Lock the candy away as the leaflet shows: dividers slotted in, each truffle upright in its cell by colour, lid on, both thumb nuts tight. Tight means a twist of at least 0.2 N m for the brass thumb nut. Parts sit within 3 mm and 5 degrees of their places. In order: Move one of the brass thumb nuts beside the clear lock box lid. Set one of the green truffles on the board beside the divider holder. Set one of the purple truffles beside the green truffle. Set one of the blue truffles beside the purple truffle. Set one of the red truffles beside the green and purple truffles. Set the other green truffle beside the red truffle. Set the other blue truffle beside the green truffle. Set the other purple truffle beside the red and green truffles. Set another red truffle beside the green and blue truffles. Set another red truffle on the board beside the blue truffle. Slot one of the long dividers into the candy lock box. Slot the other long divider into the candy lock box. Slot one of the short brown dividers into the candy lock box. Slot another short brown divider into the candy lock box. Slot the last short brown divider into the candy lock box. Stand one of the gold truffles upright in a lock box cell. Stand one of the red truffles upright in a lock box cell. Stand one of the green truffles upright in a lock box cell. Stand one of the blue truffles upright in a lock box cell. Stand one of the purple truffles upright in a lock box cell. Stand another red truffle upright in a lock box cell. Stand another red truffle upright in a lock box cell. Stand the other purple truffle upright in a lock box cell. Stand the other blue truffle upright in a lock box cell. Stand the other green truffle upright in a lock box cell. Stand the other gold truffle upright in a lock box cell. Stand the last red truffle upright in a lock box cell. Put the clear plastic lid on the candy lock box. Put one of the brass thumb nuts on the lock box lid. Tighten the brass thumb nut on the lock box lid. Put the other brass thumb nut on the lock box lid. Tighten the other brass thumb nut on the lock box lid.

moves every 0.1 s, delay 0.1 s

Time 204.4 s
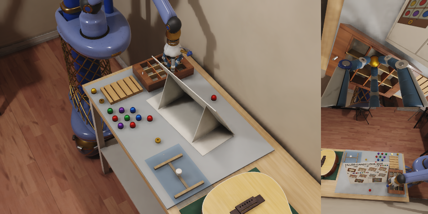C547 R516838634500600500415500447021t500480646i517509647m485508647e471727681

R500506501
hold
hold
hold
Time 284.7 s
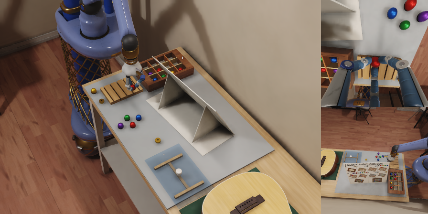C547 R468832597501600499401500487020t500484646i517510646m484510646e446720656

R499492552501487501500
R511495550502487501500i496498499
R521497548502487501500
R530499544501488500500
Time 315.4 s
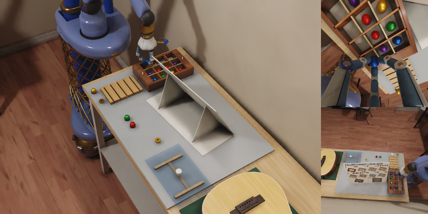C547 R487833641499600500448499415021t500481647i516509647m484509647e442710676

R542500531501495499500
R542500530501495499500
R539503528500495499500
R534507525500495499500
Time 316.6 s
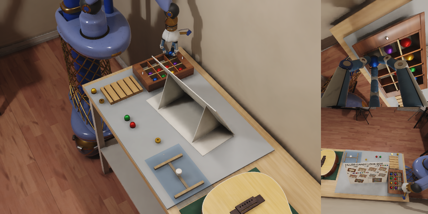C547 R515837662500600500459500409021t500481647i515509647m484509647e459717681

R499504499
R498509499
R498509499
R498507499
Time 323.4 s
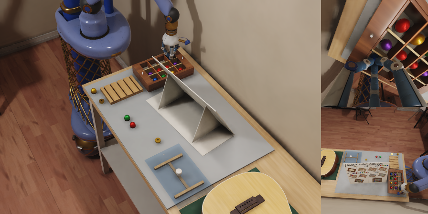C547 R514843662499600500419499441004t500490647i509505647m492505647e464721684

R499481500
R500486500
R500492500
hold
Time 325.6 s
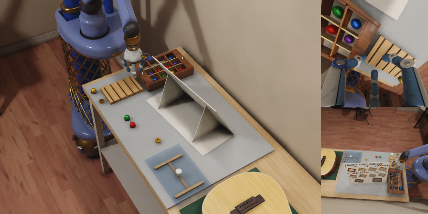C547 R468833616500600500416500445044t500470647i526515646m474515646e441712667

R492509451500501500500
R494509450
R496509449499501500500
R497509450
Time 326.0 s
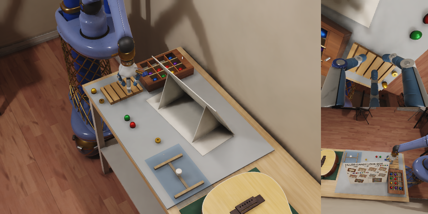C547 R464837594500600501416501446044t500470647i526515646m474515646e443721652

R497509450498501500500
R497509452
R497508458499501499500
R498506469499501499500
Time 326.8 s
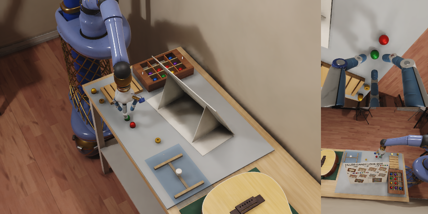C547 R462844562500600501415500448044t500470647i526515646m474515646e444741632

hold
hold
R500510500500501500500t500506500i496498500m504498500
R500520500
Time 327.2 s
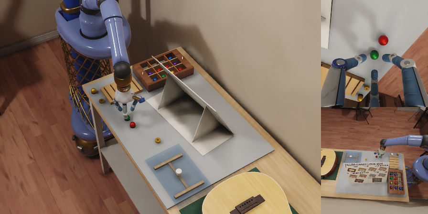C547 R462843562500600500415500448044t500470647i526515646m474515646e444741632

R500520499i496498500m504498500
R500515499t500506500i496498500m504498500
R500507500t500505500i496498500m504498500
R500502500t500505500i496498500m504498500
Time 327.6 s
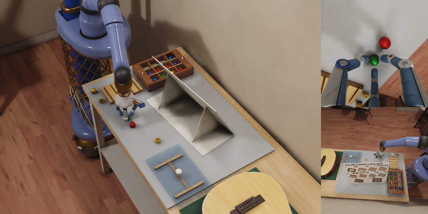C547 R462851562500600500414500449033t500476647i522513646m478513646e445746630

Rt500506500i496498500m504497500
Rt500505500i496498500m504497500
Rt500506500i496497500m504497500
Rt500502499i498499499m502499499
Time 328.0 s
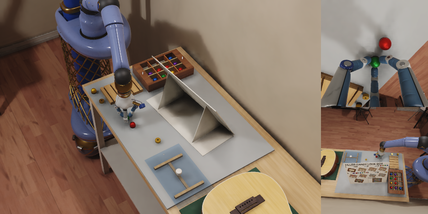C547 R462852562500600500414500449023t500483647i517511647m482510647e445746629

Rt500506497i494496497m506496497
Rt500509495i489493494m511494494
Rt500510494i488492493m512493493
hold
R500497501t500508496i490494495m510494495
R500486503t500506497i492495496m508495496
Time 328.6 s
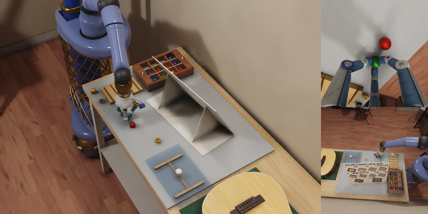C547 R462852562500600500414500449019t500484646i516509646m484509646e445745630

R500474508t500505498i494496497m506496497
R499473525500499501500i495497498m505497498
R498478543500498501500t500504499
R498483551500497500500i496498498m504498498
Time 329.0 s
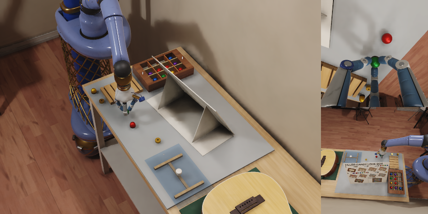C547 R461842570500600499415500448020t500484646i516510646m484509646e444733639

R498486554t500504499
R500488554501498500500m504498498
R504489554501497501500
R508490554502497501500t500503499
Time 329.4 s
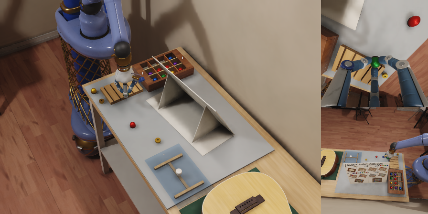C547 R461836593500600498417499445021t500484647i517510646m483510646e441718655

R513492553502498500500
R519495552501498500500i496498499m503498499
R524497550501497501500
R528499547501497501500
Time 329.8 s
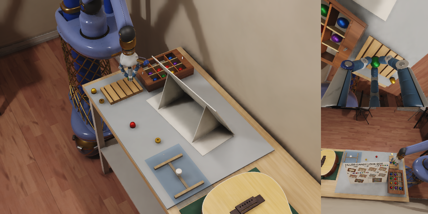C547 R467833616500600499419499442021t500484647i517510646m483510646e440711669

R531500544501497500500
R534500542
R536500540501498500500
R539500538501497500500
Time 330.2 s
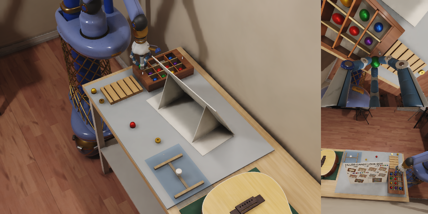C547 R479833634500600499421499439021t500484647i516510647m483510646e442710675

R541500536501497500500
R540503532500498499500
R536507528500498499500
R525511518
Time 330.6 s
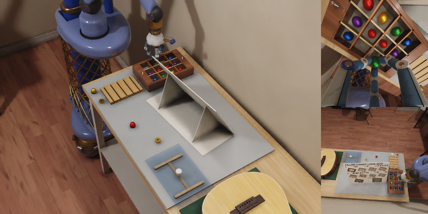C547 R499834651499600499424499436021t500484647i516510647m483510646e452713682

R513512509
R505508503
hold
hold
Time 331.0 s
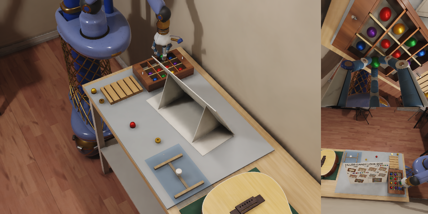C547 R504838655499600500424499435021t500484647i516510647m483510646e456715682

R499499500
hold
R500500500500499500500
R500500500
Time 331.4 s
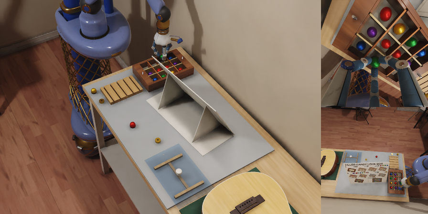C547 R504838655500600500424500435021t500484647i516510647m483510646e455715682

hold
R500500500
R500504501
R500508501
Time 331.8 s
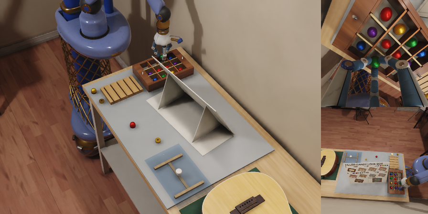C547 R504838655500600500425500434021t500484647i516510647m483510646e455715682

R500508501
R500506501
hold
R500501500
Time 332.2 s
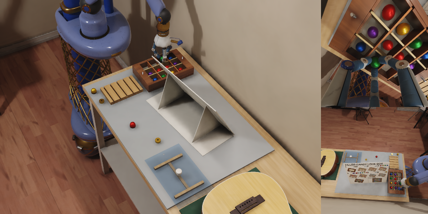C547 R504841656500600500425500434021t500484647i516510647m483510646e457716681

hold
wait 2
Rt500501499i498498499m502499499
Rt500499500i499500500m501500500
Ri501501500m499501500
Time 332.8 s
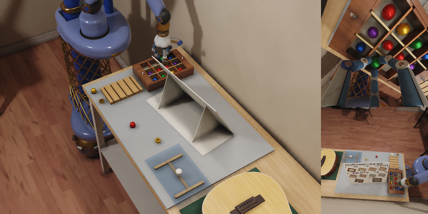C547 R504842656500600500425500434022t500483647i517510647m483510646e458716681

Rt500499500i502501500m498501500
Rt500498500i502501500m498501500
Rt500497500i503502500m497502500
Rt500494500m497502500
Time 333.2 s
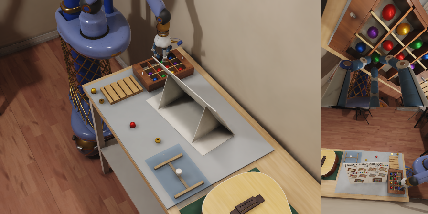C547 R504841656500600500425500434026t500481647i519512647m481511647e458716681

Rt500494500i502501500m499501500
Rt500494500i501500500
Rt500495500
hold
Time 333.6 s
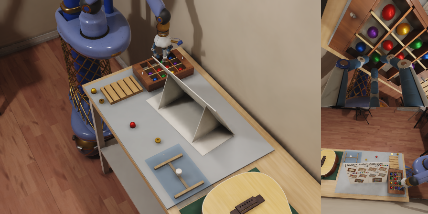C547 R504841656500600500425500434033t500475646i521512647m480512647e457716681

Rt500500501
R500496500t500502500
R500490500t500502500
R500488500
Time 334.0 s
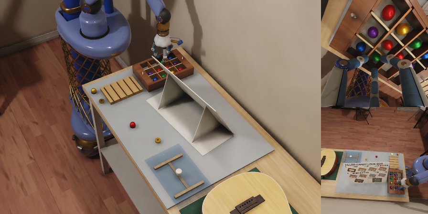C547 R504840656500600500425500434032t500475647i521512647m480512646e457716681

R500490500
R500493500
hold
hold
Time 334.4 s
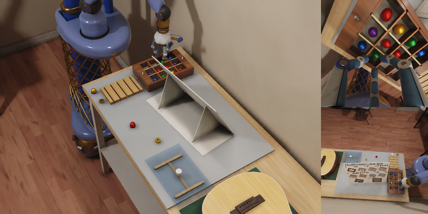C547 R504836656500600500425500434032t500476647i521512647m480512646e455714682

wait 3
R499503500500504500500t500505500i495497500m504497500
R499506499500508500500
R500507498500509500500t500505500m504497500
R500507498500510500500t500505500i495497500m504497500
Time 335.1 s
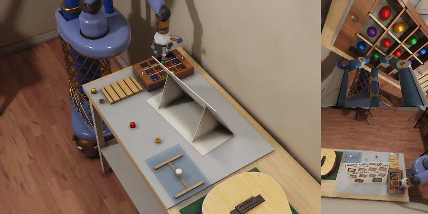C547 R504838656500600500420500440024t500480647i517510647m483510647e456715682

R499508498500510500500t500505500i495497500m504498500
R499508499500510500500t500505500i495497500m504498500
R499506499500508500500t500505500i495497500m505498500
R499504499500505499500t500505500m505497500
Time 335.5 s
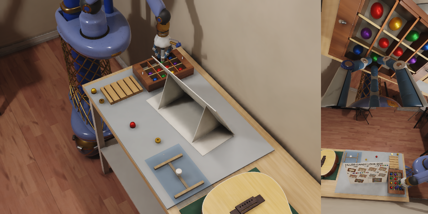C547 R504841655499600500412499452015t500485647i513508647m486508647e458716682

R500502499500503499500t500501499i498498499m501499499
R500500500t500505498i493496497m506497497
Rt500501500i499499500m502499500
Rt500503499i496498498m504498498
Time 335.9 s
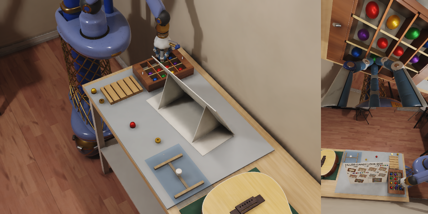C547 R504842655500600500410500457003t500490645i507504646m491505645e459717682

Rt500505498i493496496m507496497
Rt500500501i501501501m499500501
Rt500499501i502501501
hold
R500500500
R501502500
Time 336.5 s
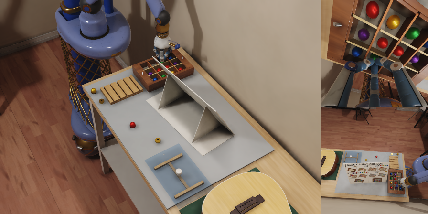C547 R504842655500600500410500456003t500490646i508505646m491505647e459717682

R501504500
R500504500
R500502500
hold
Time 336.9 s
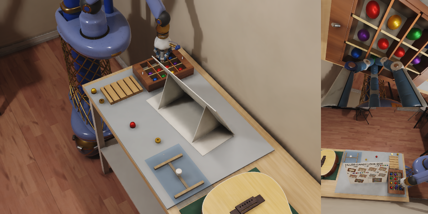C547 R504844655500600500410500456004t500490646i509505647m491505647e459717682

hold
Rm501500500
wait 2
R500501501
R499501501
R499500502
R499500502i500501500m501501499
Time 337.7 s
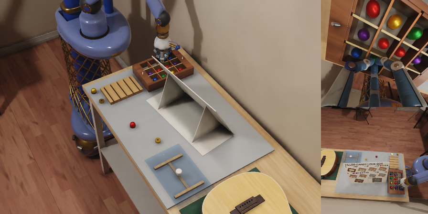C547 R504844655500600500410500456004t500490646i509505647m491505647e459717682

hold
R500499500
R500490500i499500500m499500500
R500482500
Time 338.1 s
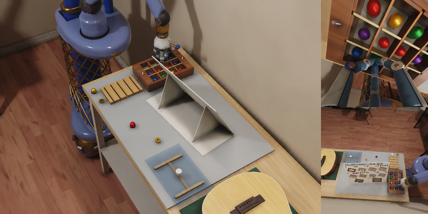C547 R504842656500600500410500456004t500490646i509506647m492506646e458716683

R499481500
R500486500
R500492500
hold
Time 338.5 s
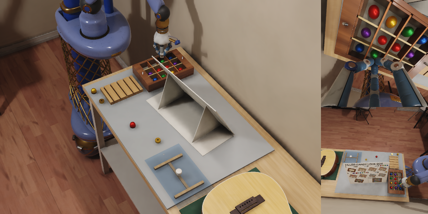C547 R504836656500600500410500456004t500490646i508505647m491505646e455714684

hold
hold
hold
R491493495500498500500t500494500i505503500m495503500
R480488489500496500500t500488500i510506500m490505500
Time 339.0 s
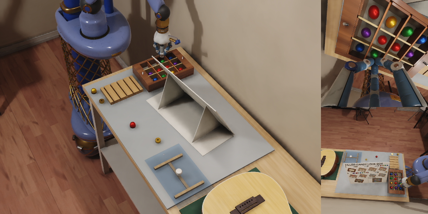C547 R502835655500600500411500455005t500489646i509505647m491506646e453713684

R467492483500495500500t500483500i515508500m486508500
R459500478500494501500t500485500i514508500m486508501
R456504475501493501500t500490500
R455505474500493500500
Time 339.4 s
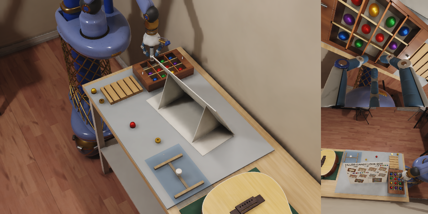C547 R486834645500600500415500447039t500472646i523514646m476514647e444709680

R454506475500493500500
R455506476500493501500
R455506476500493501500i501500500
R455506476500492501500
